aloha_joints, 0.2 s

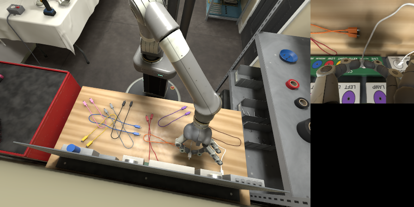R joints -4 28 46 104 -68 51 -29, 588 357 941, 47 7 -88, -10 99 3, 6, tips 0 -16 157, 30 128 154, 0 13 159, -30 126 156. Torso joints 645. Base. Camera 760 216 1666, -45 -11 -89, -30 95 3
[-0.066, 0.483, 0.801, 1.813, -1.193, 0.889, -0.513, 0.04, 0.000, -0.016, 0.157, 0.030, 0.128, 0.154, 0.000, 0.013, 0.159, -0.030, 0.126, 0.156, 0.645, 0.000, 0.000, 0.000]

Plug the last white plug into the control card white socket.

[-0.073, 0.549, 0.774, 1.801, -1.246, 0.796, -0.521, 0.00, 0.000, 0.003, 0.144, 0.030, 0.128, 0.154, 0.000, -0.019, 0.136, -0.030, 0.126, 0.156, 0.645, 0.000, 0.000, 0.000]
